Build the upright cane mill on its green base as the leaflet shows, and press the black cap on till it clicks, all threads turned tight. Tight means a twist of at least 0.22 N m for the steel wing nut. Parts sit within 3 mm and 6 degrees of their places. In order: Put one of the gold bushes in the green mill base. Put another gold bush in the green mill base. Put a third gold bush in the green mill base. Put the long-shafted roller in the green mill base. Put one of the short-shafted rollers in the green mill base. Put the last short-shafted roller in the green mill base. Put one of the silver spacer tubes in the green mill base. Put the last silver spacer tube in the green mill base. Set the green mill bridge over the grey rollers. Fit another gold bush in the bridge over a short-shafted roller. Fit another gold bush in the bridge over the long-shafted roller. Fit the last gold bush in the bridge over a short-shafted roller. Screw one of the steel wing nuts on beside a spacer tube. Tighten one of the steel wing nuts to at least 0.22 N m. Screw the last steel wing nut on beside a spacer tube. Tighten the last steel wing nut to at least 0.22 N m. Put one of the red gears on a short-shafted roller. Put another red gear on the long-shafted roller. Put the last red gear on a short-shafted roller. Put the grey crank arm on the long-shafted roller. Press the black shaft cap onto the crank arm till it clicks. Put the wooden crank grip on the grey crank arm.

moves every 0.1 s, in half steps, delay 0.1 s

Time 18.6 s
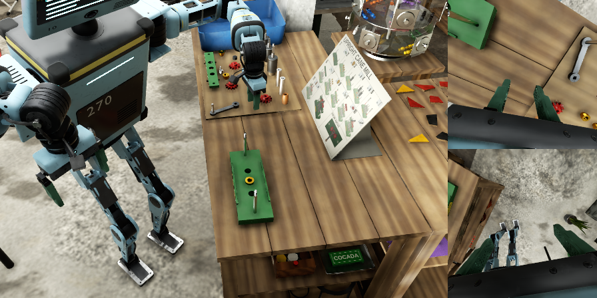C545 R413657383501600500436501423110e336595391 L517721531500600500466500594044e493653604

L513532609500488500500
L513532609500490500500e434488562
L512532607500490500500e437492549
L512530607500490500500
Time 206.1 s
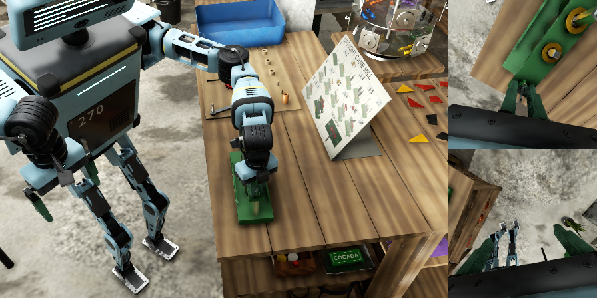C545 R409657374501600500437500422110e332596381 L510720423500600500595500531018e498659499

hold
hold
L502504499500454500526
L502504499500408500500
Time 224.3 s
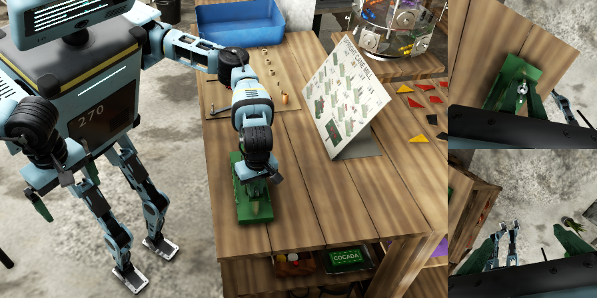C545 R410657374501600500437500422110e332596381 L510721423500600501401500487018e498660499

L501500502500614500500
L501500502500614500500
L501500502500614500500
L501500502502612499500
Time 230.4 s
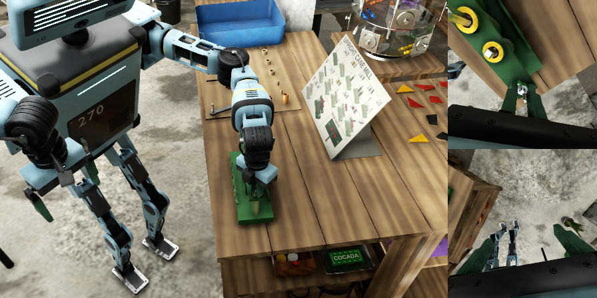C545 R410657374501600500437500422110e333595381 L510721423500600501555500417017e498661499

L498500501500610500500
L498500501500610500500
L498500501500608500500
L498500501500610500500
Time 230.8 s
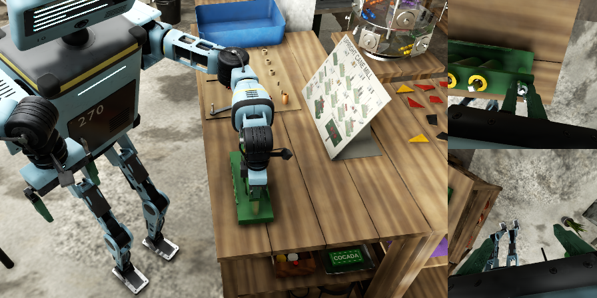C545 R410657374501600500437500422110e332595381 L510721423500600500478500402017e498660499

L498500501502610499500
L498500501502610499500
L498500501502610499500
L498500501500610500500
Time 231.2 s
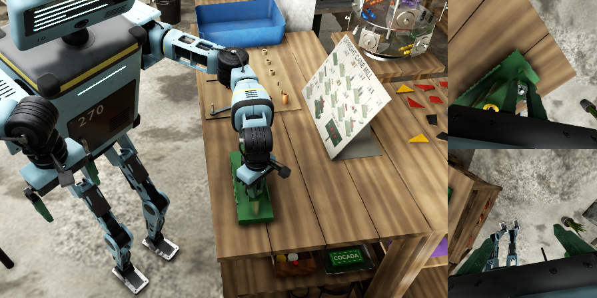C545 R410657374501600500437500422110e332595381 L510721423500600501414501449017e498660499

L498500501500608500500
L498500501502608499500
L498500501502608499500
L499500503502610499500
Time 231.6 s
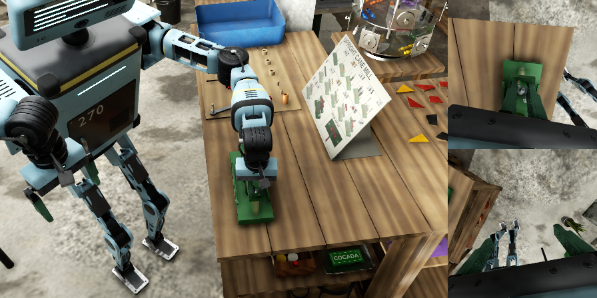C545 R410657374501600500437500422110e332595381 L510721423501600501403500526017e498660498

L499500503500610500500
L499500503500608500500
L499500503500608500500
L500500500500608500500
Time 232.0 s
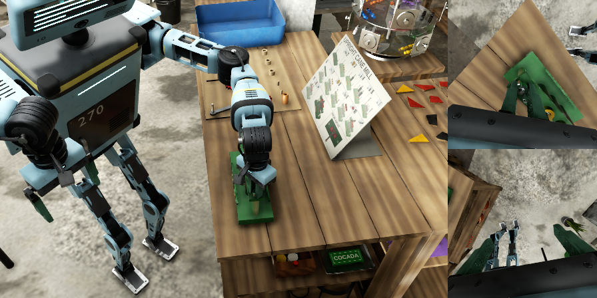C545 R410657374501600500437500422110e332595381 L510721423501600500452500588017e498659499

L500500500502610499500
L500500500502610499500
L500500500500586500500
L500500500500546500500
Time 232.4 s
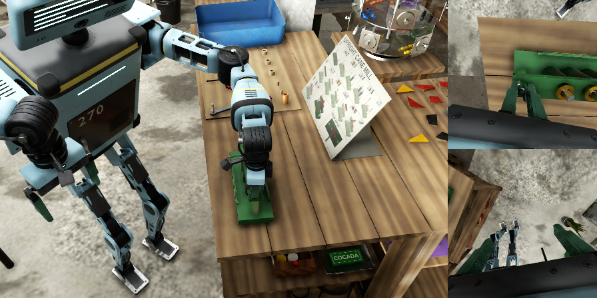C545 R410657374501600500437500422110e333595381 L510721423500600500523499597018e498659499

hold
hold
L500500500500502500522
hold
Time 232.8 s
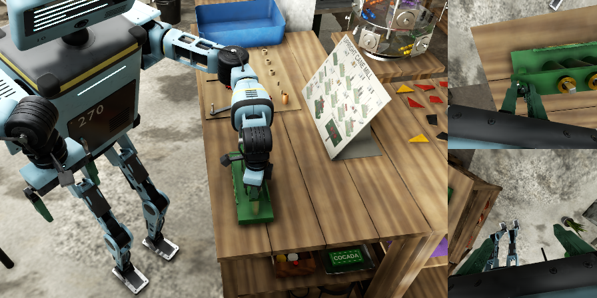C545 R410657374501600500437500422110e332595381 L510721423500600501528499596023e498659499

hold
hold
L500496500
L500472500
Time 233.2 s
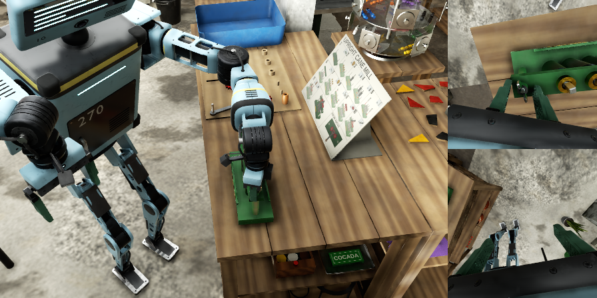C545 R410657374501600500437500422110e332596381 L510721423500600501529499596039e498659499

L501442506
L501426530499494498500
L502426561500486500500e531456567
L503442587500480500500
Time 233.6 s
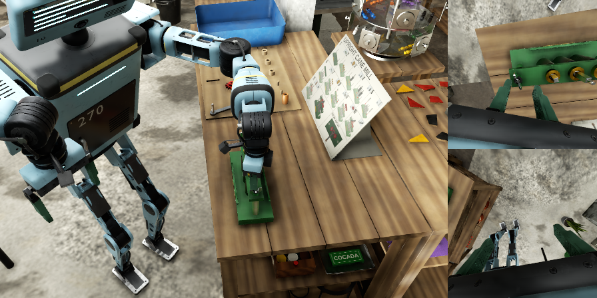C545 R409657374501600500437501422110e332596381 L510707429501600500524500597039e502652506

L503460602500478500500
L503478611501476502500
L504490613501474502500
L502498614501474502500
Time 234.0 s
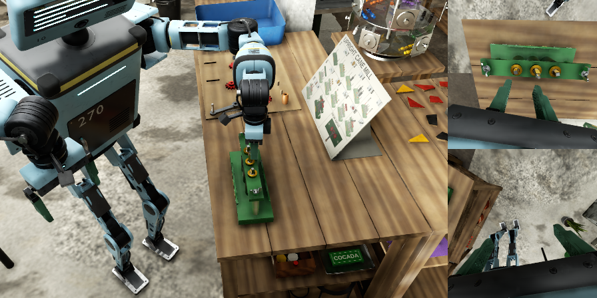C545 R410657374501600500437501422110e332596381 L511701452501600500507500600039e508649529

L503502616501476502500
L502510614501476502500
L499518613501474502500
L499524613500474500500e479506611
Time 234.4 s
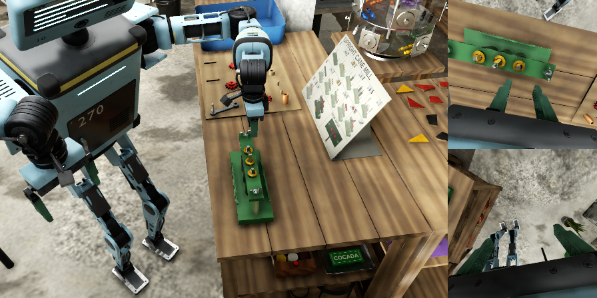C545 R410657374501600500437501422110e332596381 L511703476501600500488500599039e507650554

L501526612500476500500e471504608
L500526610501476502500
L499526611501476502500
L498526609500476500500
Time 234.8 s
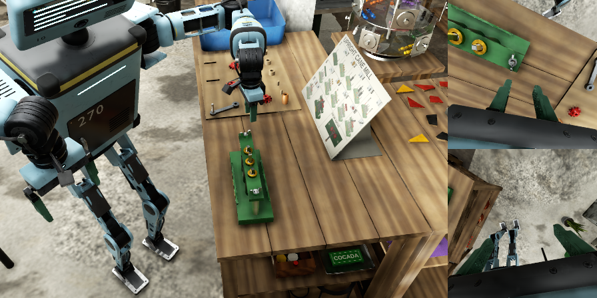C545 R410657374501600500437501422110e332595381 L511709500501600500471501596039e499652577

L499526611502474499500
L499526611503476501500
L497526612501476502500
L496526610500476500500
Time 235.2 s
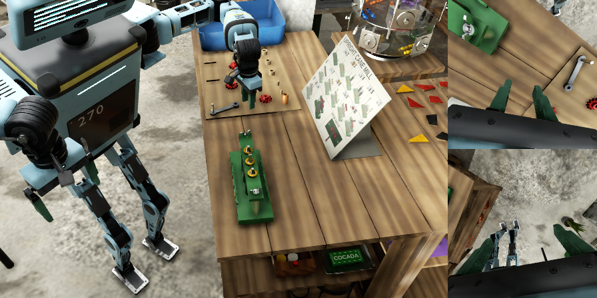C545 R410657374501600500437501422110e332595381 L511714524500600500454500589039e485653597

L496526610500476500500
L496526610500476500500e419500562
L494526611500476500500
L492526607500476500500
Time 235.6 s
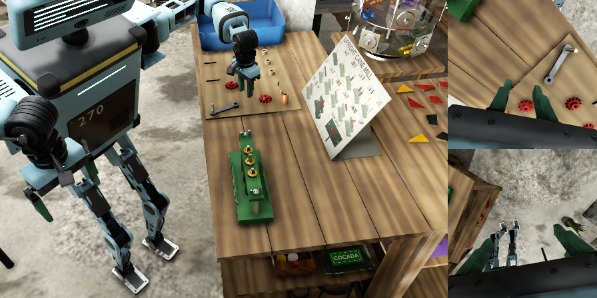C545 R410657374501600500437501422110e332596381 L510720547501600499438501579039e467652611

L493526609502474499500
L494526611502474499500e421492534
L494526611500476500500e425496528
L493526609500476500500e432498520
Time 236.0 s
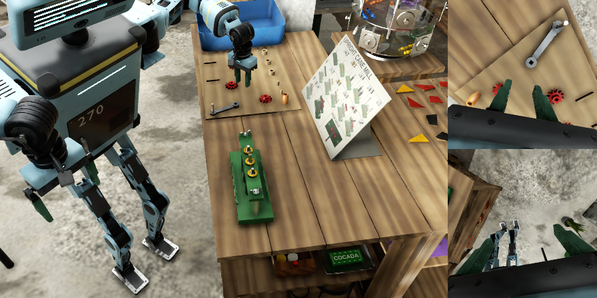C545 R410657374501600500437501422110e332595381 L508725571501600500425501566039e450651619

L492526612501476502500e441496514
L492524612500476500500e446496512
L491524610502476499500e456498509
L489526609502476499500e461502507
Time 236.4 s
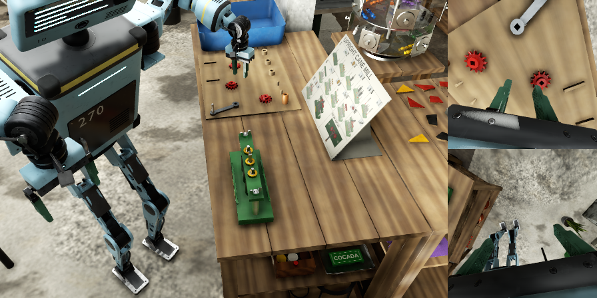C545 R410657374501600500437501422110e332595381 L506731595500600500414500551039e438650621

L489528609500476500500e467506504
L489526609500476500500e475508503
L489526609500476500500e483510501
L489526609502476499500e489512501
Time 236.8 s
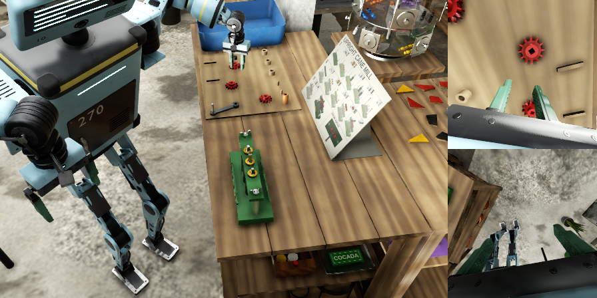C545 R410657374501600500437500422110e332596381 L504737618500600500406500535039e433652622

L490524606502476499500e498516501
L490520588500480500500e500516500
L493516565500486500500
L496508535502492499500
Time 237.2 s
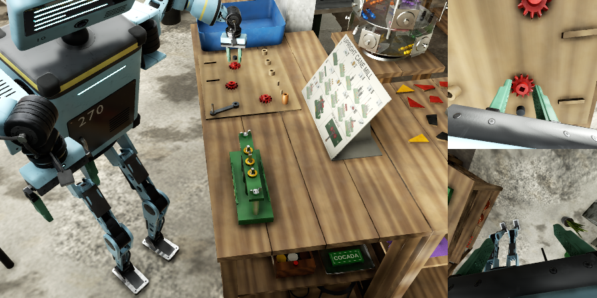C545 R410657374501600500437500422110e333596381 L502741637500600500402500521039e432655622

hold
hold
hold
L504514498
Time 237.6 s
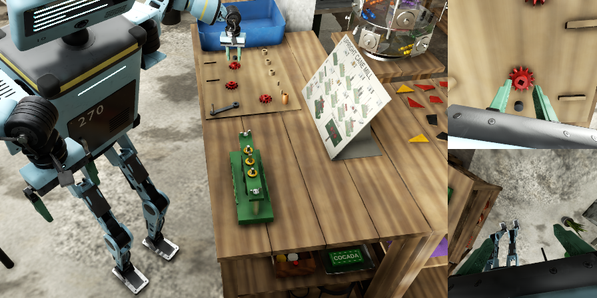C545 R410657374501600500437500422110e332596381 L502741638501600500402500520039e432655622

L506528499
L506532499
L502528499
L499516498499500503500
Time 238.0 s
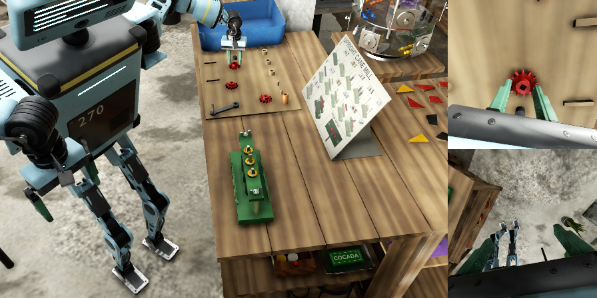C545 R410657374501600500437500422110e332596381 L503747638500600501402500520039e435657621

L500504500
L500500500500500500500
hold
L500500500500500500460
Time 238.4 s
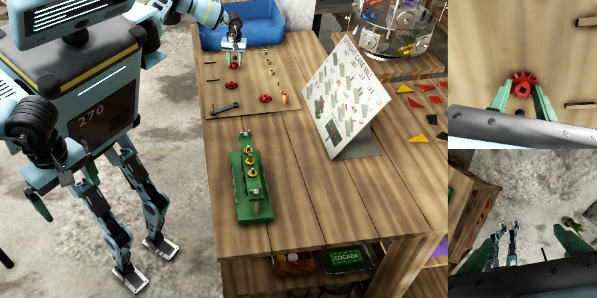C545 R410657374501600500437500422110e332596381 L502748638500600500402500520039e436658621

hold
hold
hold
hold
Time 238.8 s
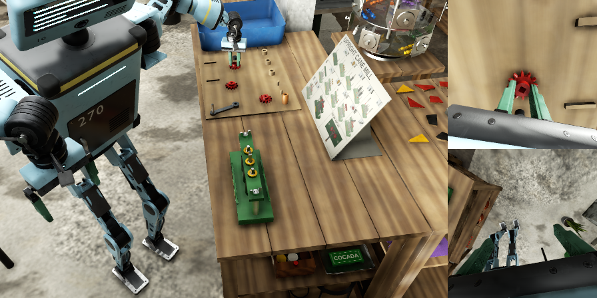C545 R410657374501600500437500422110e332596381 L502748638499600500402499520025e436658621

hold
L502472490e483492501
L503448474500504500500
L504446443500508500500
L508460413500512500500
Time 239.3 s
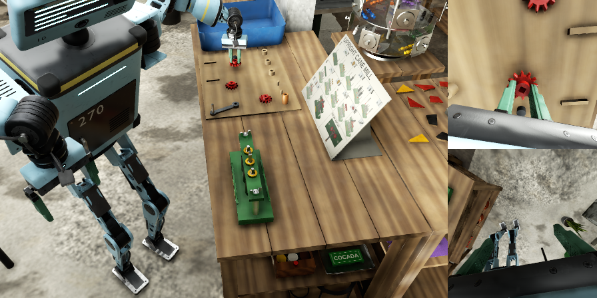C545 R410657374501600500437500422110e333596381 L503740632500600500403500523025e433654622

L511468396500514500500e500482500
L512470393500514500500e506490499
L512472393498514501500e519492498
L513472390498514501500e525492497
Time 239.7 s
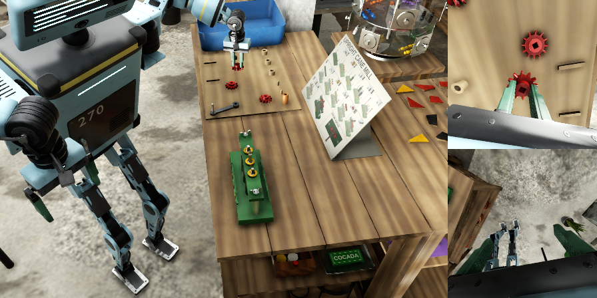C545 R410657374501600500437500422110e333595381 L506734609500600501405500533025e435650622

L511472391500514500500e529496495
L509472392500514500500e537498494
L508472393500514500500e542500491
L507472391498514501500e550502490
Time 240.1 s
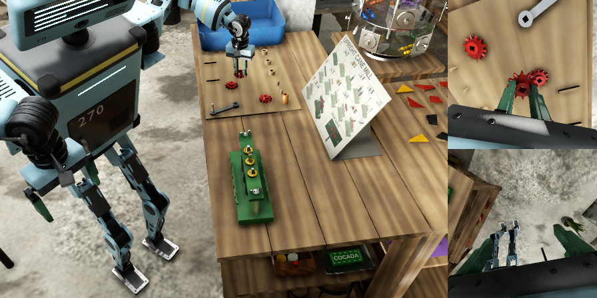C545 R410657374501600500437500422110e332595381 L508727586500600501409500542025e442650620

L507474391498514501500e557506485
L509470392500514500500e562504482
L505474392500514500500e570508474
L505470392497514499500e572510469
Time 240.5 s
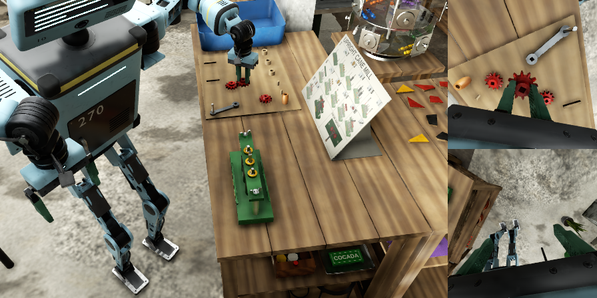C545 R410657374501600500437500422110e332596381 L509722563500600501414500552025e456651616

L503474393498514501500
L504470390500516500500
L502472391500514500500
L500472390500514500500
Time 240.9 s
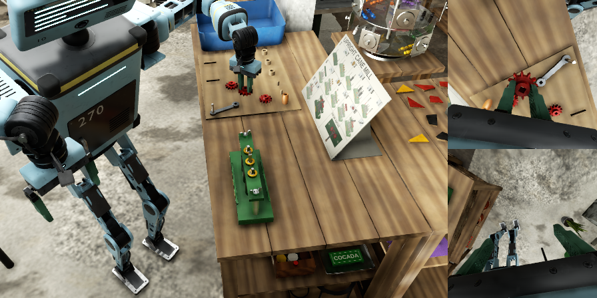C545 R410657374501600500437500422110e332596381 L510716539500600501420500561025e473652607

L500472392500514500500
L500472390498514501500
L500472390498514501500
L500472392500514500500e569492411
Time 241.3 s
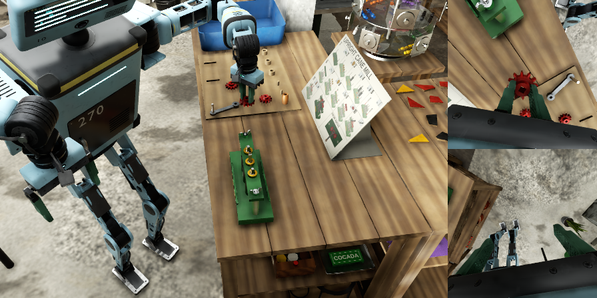C545 R410657374501600500437500422110e333596381 L510710516500600501427500569025e490653591

L498474391500516500500
L496478392500514500500
L493488391500514500500
L494492388499514498500
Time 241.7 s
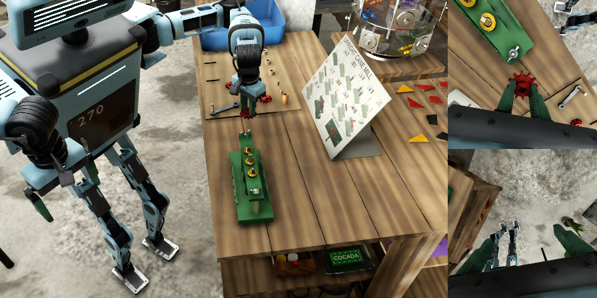C545 R410657374501600500437500422110e333595381 L509706493500600501435499576025e503652569

L495502390499516498500e532496393
L495510394500514500500
L494512412498512501500
L495512436498508501500
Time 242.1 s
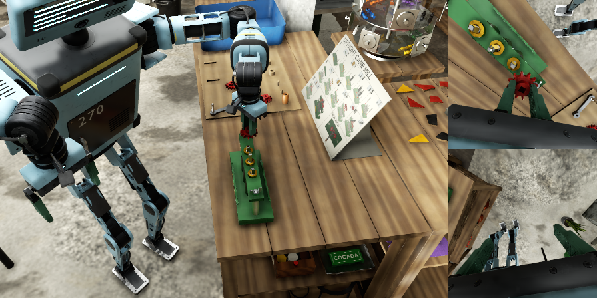C545 R410657374501600500437500422110e333595381 L508707471500600501443499582025e508652548

L497506466
L499502489499502498500
hold
hold
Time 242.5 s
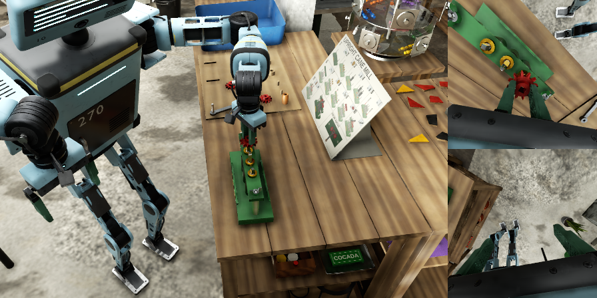C545 R410657374501600500437500422110e333595381 L508708466501600501445500583025e508653543

L501498502
hold
hold
L501498502
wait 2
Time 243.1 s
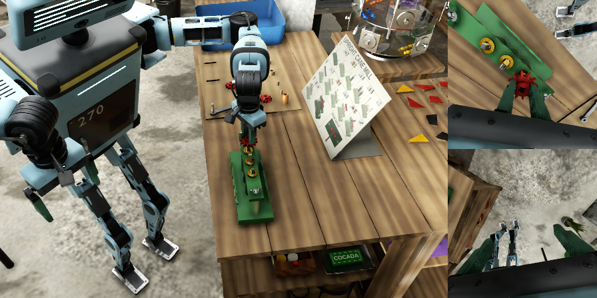C545 R410657374501600500437500422110e332595381 L508708467501600501445500583025e508653544

hold
L497516499
L495530498501498502500
L496534500
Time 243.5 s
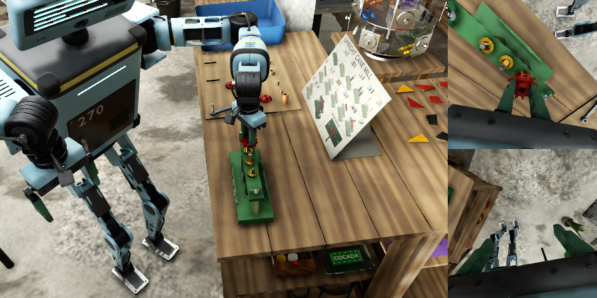C545 R410657374501600500437500422110e332596381 L507711467500600501444499583025e508654543

L500526500
L500522500
L500520500
hold
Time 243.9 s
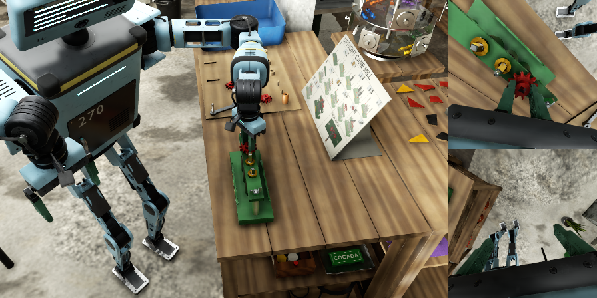C545 R410657374501600500437500422110e332595381 L507717467500600501444499583025e508656543

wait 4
L499500498
hold
hold
hold
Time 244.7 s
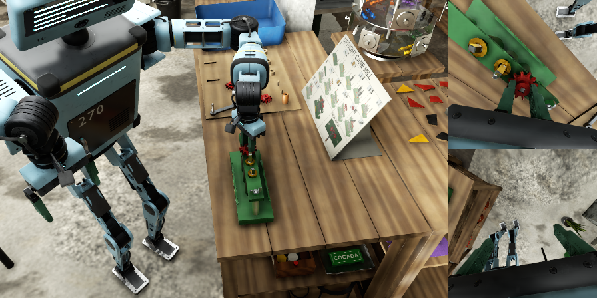C545 R410657374501600500437500422110e332595381 L507717466500600501444499583025e508657543

L500500500500500500515
hold
hold
hold
hold
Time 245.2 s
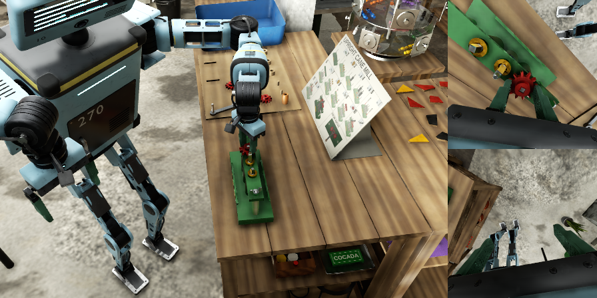C545 R410657374501600500437500422110e332595381 L507717466500600501444499583040e508657543

hold
L499486503
L501460506
L505448531500498500500
L511462570500492500500
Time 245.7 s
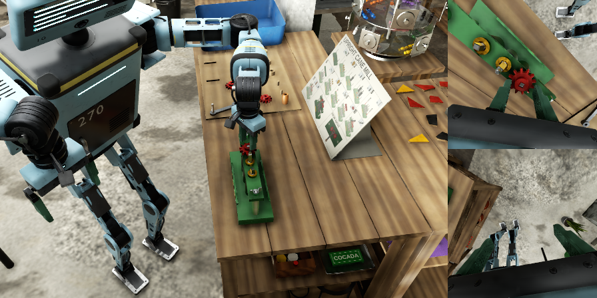C545 R410657374501600500437500422110e332595381 L508710469500600501444499583040e508654546

L513482600500488500500e485486600
L514498610500488500500e476492606
L512508611500488500500e468500607
L508516611500488500500e459504607
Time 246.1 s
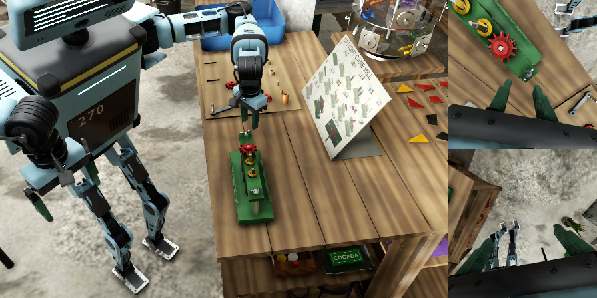C545 R410657374501600500437500422110e332596381 L510709491500600501437500577040e503653568

L506520608500488500500
L503526607501488502500
L501532607501488502500
L499534606500488500500
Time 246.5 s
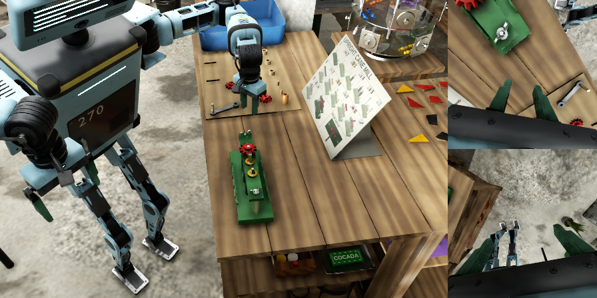C545 R410657374501600500437501422110e332596381 L511714514500600500430500571040e492654589

L499534606502488499500
L496534605502488499500
L492534607500488500500
L490534606500488500500
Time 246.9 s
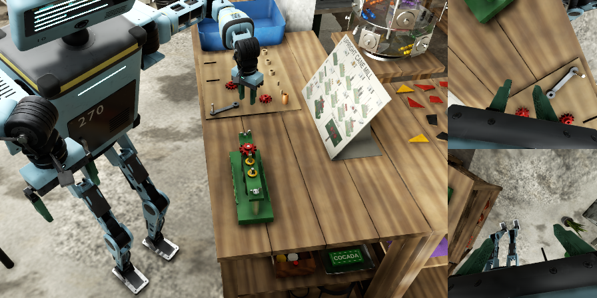C545 R410657374501600500437501422110e332596381 L510722537500600500424500565040e476653605

L488534607500488500500e419492553
L485534606500488500500
L484532604500488500500
L483532605502488499500
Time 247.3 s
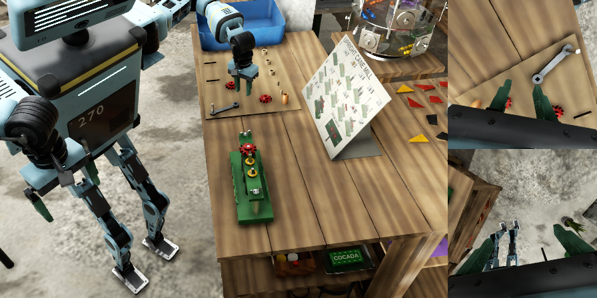C545 R410657374501600500437501422110e332596381 L507729560500600500418500558040e458650615

L480534604502488499500e429488527
L477534603500488500500e432494520
L473534603500488500500e433492518
L472532601500488500500e441490514
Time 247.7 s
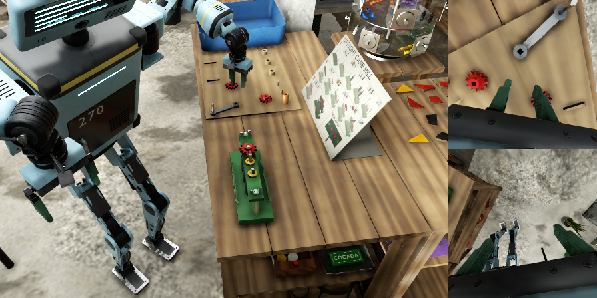C545 R410657374501600500437500422110e332596381 L502736582500600500414500550040e443648620

L476528591500490500500e453492508
L481524573500492500500e467496504
L488516545502494499500e479500503
L496504520
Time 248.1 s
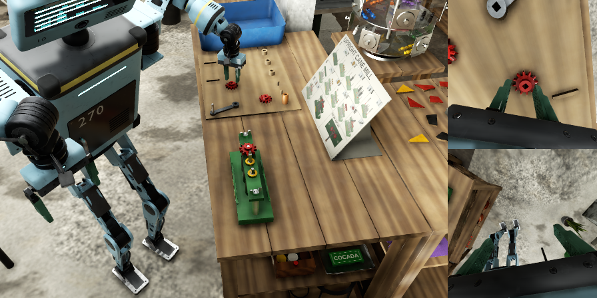C545 R410657374501600500437500422110e332596381 L498741598500600500411500545040e435647621

hold
hold
hold
L499516498
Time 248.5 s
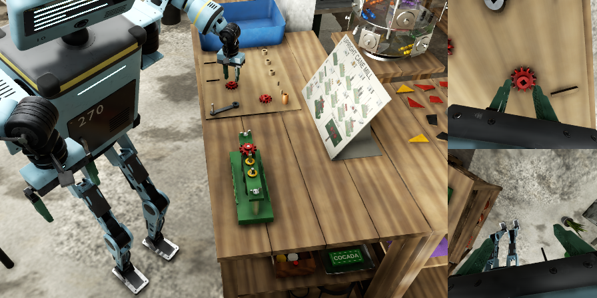C545 R410657374501600500437500422110e333595381 L498741598500600500410500544040e435647621

L497530499498500501500
L498532501
L498526501
L500516500
